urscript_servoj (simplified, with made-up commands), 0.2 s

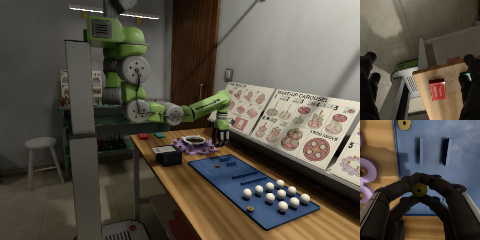R joints -4 4 64 39 128 137 -142, 562 -167 109, 0 0 -100, 6 -100 0, 0, tips 19 -3 146, 18 3 145, -18 5 146, -18 -6 146. L joints 63 -18 86 46 118 150 -142, 270 564 151, 0 0 -100, 95 -31 0, 126, tips 18 74 147, 18 -74 147, -18 -74 147, -18 74 147. Torso joints 697. Base. Camera -130 -1120 539, 41 88 -25, 91 -42 4
right: servoj([-0.0634, 0.0617, 1.1208, 0.6890, 2.2357, 2.3891, -2.4757])
right: rq_move(255)
right: set_thumb([0.019, -0.003, 0.146])
right: set_index([0.018, 0.003, 0.145])
right: set_middle([-0.018, 0.005, 0.146])
right: set_ring([-0.018, -0.006, 0.146])
left: servoj([1.0947, -0.3226, 1.5083, 0.7962, 2.0663, 2.6106, -2.4846])
left: rq_move(0)
left: set_thumb([0.018, 0.074, 0.147])
left: set_index([0.018, -0.074, 0.147])
left: set_middle([-0.018, -0.074, 0.147])
left: set_ring([-0.018, 0.074, 0.147])
set_torso([0.697])
set_base([0.000, 0.000, 0.0000])

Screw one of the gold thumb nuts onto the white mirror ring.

right: servoj([-0.1717, 0.1638, 1.0474, 0.6392, 2.2741, 2.3378, -2.5052])
right: set_thumb([0.019, 0.010, 0.139])
right: set_index([0.018, -0.015, 0.136])
right: set_middle([-0.018, -0.014, 0.136])
right: set_ring([-0.018, 0.013, 0.136])
left: servoj([1.0953, -0.3220, 1.5082, 0.7953, 2.0667, 2.6111, -2.4852])
set_base([0.000, 0.000, 0.0001])
